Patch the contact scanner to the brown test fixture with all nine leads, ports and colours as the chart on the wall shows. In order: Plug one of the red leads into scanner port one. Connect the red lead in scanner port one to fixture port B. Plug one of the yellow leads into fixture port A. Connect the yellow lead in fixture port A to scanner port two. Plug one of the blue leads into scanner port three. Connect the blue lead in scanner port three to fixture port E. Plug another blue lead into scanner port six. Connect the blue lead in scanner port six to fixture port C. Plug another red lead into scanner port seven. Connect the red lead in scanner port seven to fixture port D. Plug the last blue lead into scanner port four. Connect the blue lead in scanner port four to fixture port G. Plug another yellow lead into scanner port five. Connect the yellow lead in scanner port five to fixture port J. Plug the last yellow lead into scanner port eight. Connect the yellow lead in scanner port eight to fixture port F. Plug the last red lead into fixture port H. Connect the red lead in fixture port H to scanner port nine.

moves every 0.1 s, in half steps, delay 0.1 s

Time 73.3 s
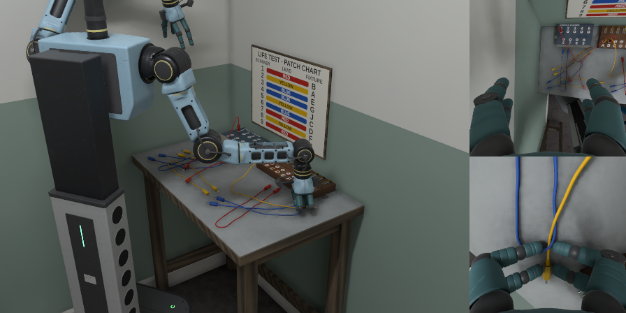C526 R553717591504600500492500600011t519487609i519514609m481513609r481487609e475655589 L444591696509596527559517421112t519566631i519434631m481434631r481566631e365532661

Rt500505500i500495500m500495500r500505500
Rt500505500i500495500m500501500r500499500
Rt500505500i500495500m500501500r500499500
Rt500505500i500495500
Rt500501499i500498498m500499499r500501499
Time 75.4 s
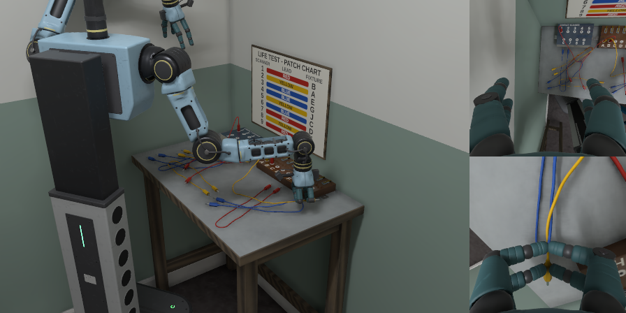C526 R553710590504600500492500600000t519494609i519507609m481509609r481491609e474655588 L444591696509596527559517421112t519566631i519434631m481434631r481566631e365532661

R497462512493486488500i500488490m500488490e482506505
R493432524489472479500t500508494i500487490m500487490r500513490
R486404549482456467500t500509493i500487489m500487489r500513489
R476390573478444459500m500486489r500514489
R465388596476434453500t500509492i500486488m500486488r500514488
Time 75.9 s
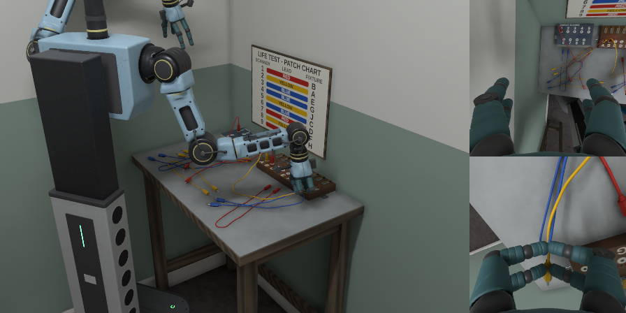C526 R553701594514599496480507598000t519495609i519507609m481509609r481491609e469657588 L444591696509596527559517421112t519566631i519434631m481434631r481566631e365532661

R458394612477428451500m500485488
R452408627478422453500t500510492i500485487m500485487r500515487
R449422637476418455500t500510491i500485486m500484486e458502470
R445440645472416455500i500484486r500516486
R444454651468416458500i500484485m500483485r500516485
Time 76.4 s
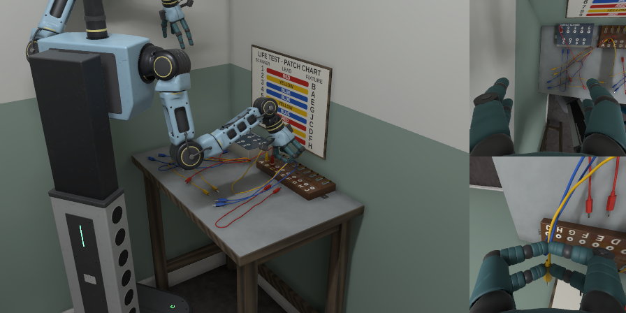C526 R546681616548587495444536575000t519495609i519506609m481509609r481491609e458658582 L444591696509596527559517421112t519566631i519434631m481434631r481566631e365532661

R442466653464416456500t500511491i500483485r500517485
R440476655458416456500t500511490i500483484m500483484r500517484
R440484653454416452500t500512490m500482484r500518484e538494496
R440488653449418451500
R440492653447420447500
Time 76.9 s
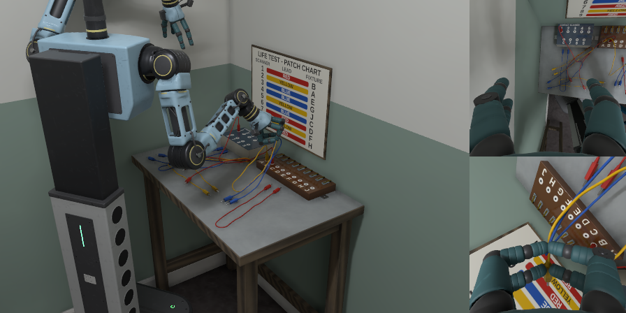C526 R536673646572569508431569522000t519495609i519506609m481509609r481491609e460658578 L444591696509596527559517421112t519566631i519434631m481434631r481566631e365532661

R442494653445424443500
R442498651443428439500
R442498649443432435500
R442500649440436431500e538492576
R443500647440440427500e528490585
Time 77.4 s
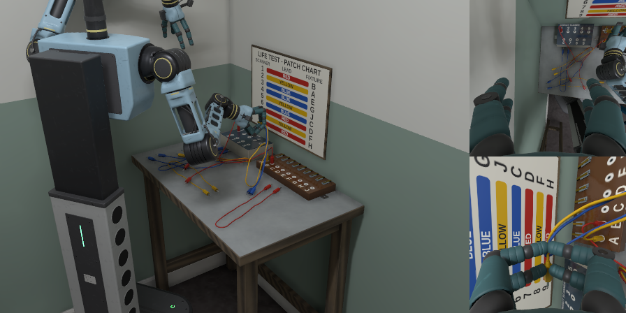C526 R525672677586544526467587463000t519495609i519506609m481509609r481491609e470656587 L444591696509596527559517421112t519566631i519434631m481434631r481566631e365532661

R443504647438442423500
R443508643436446421500i500483484
R445518641434448419500
R449528637432448417500
R456544622432450423500
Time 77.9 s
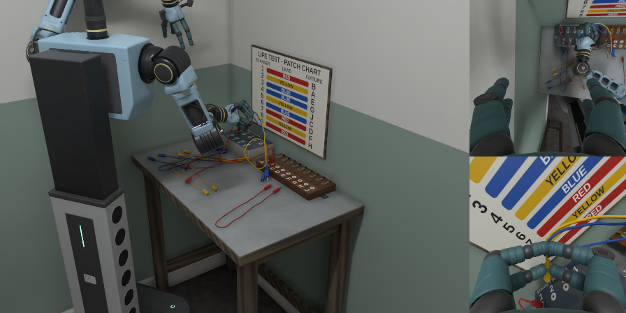C526 R514673707587514547529563428000t519495609i519506609m481509609r481491609e474654606 L444591696509596527559517421112t519566631i519434631m481434631r481566631e365532661

R465564598430454431500
R477570565439464445500
R486560535454474462500
R493540514471484477500
R496520504
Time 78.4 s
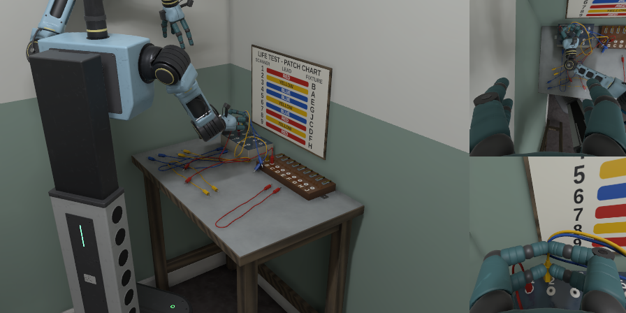C526 R508684726574501567567508426000t519495609i519506609m481509609r481491609e473649621 L444591696509596527559517421112t519566631i519434631m481434631r481566631e365532661

hold
hold
hold
hold
hold
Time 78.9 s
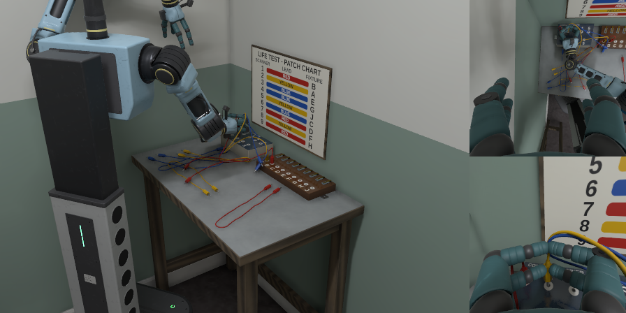C526 R507687727572503569570500428000t519495609i519506609m481509609r481491609e473649621 L444591696509596527559517421112t519566631i519434631m481434631r481566631e365532661

R500502500
R504504500
R502508502
R502510500
R498512500
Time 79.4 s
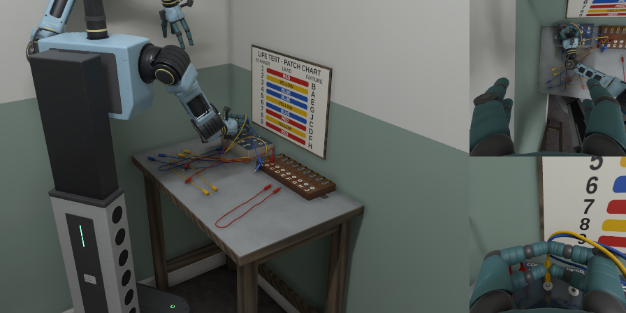C526 R508688727572503569570500428000t519495609i519506609m481509609r481491609e473649622 L444591696509596527559517421112t519566631i519434631m481434631r481566631e365532661

R498512498
R498514498
R498516498m500482483
R498518498
R498516500
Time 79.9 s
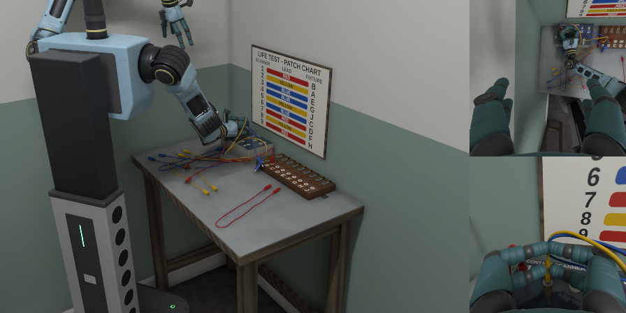C526 R508690727572502570570500428000t519495609i519506609m481509609r481491609e471648624 L444591696509596527559517421112t519566631i519434631m481434631r481566631e365532661

R498518498
R498520498
R498524498
hold
R500500500
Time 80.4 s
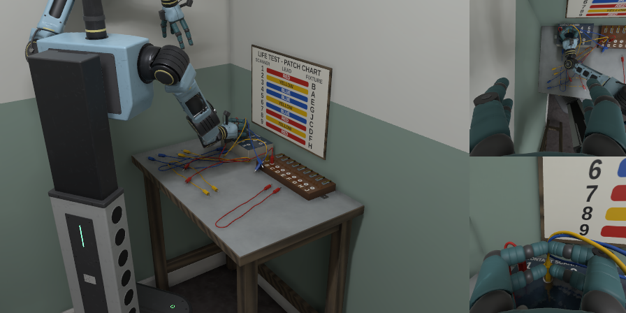C526 R508692727572502569569500428000t519495609i519506609m481509609r481491609e470647627 L443591696509596527559517421112t519566631i519434631m481434631r481566631e365532661

hold
hold
hold
hold
hold
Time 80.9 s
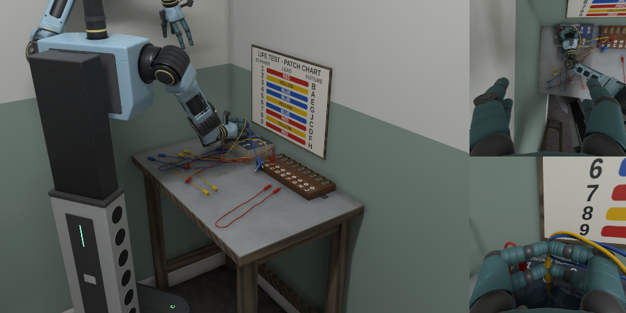C526 R508692727572503569570500428000t519495609i519506609m481509609r481491609e470648626 L444591696509596527559517421112t519566631i519434631m481434631r481566631e365532661

R498498500500500500500
hold
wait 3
R498500498t500509491i500485486m500484485r500515485
Rt500499496i500497494m500495493r500505493
R498500496502500500500t500487500i500512500m500509499r500491499
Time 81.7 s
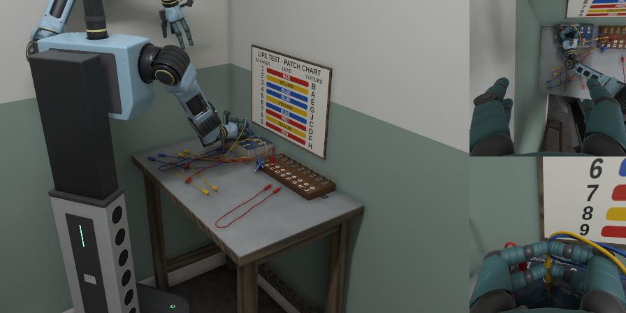C526 R508692727572503569569500428000t519495609i519506609m481509609r481491609e470648626 L444591696509596527559517421112t519566631i519434631m481434631r481566631e365532661

Rt500483501i500517501m500514500r500486500
Rt500483502i500519502m500515501r500485501
Rt500491501i500511501m500510501r500487501
Rt500497500i500504500m500504500r500491500
Rr500494500
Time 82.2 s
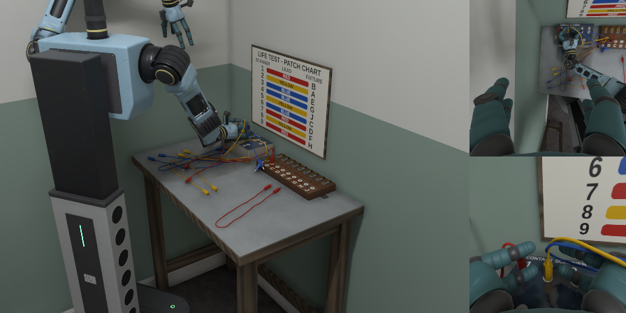C526 R508693727572503569569500428030t519476609i519523609m481523609r481477609e470648625 L444591696509596527559517421112t519566631i519434631m481434631r481566631e365532661

Rt500501500m500499500
R494496496
R487494489r500496500
R477492479
R464488464r500497501
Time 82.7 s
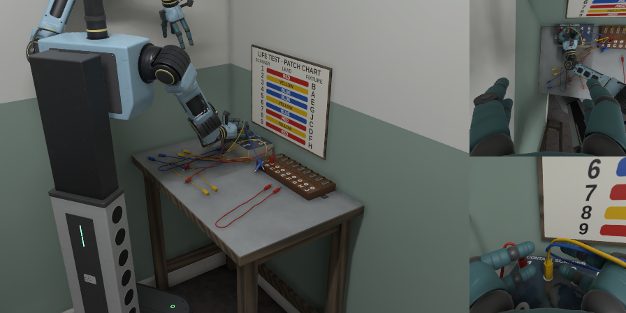C526 R507692727572503569569500428030t519477609i519523609m481523609r481475609e470648625 L444591696509596527559517421112t519566631i519434631m481434631r481566631e365532661

R449482451
R437472439r500500501
R428458432r500501500
R428440430r500502499
R433424433
